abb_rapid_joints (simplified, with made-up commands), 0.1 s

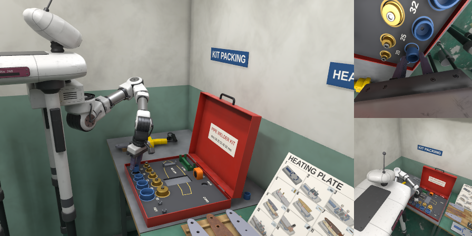R joints -28 106 96 143 74 83 -49, 433 -149 69, -11 23 -97, -89 -46 -1, 33. Torso joints 587. Base. Camera -6 -1250 676, 49 82 -30, 86 -51 1
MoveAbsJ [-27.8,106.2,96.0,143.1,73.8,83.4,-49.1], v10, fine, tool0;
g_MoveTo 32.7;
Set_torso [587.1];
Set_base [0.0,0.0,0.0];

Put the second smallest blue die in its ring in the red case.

MoveAbsJ [-27.4,105.5,98.1,143.1,75.8,82.7,-49.4], v100, fine, tool0;
g_MoveTo 22.8;
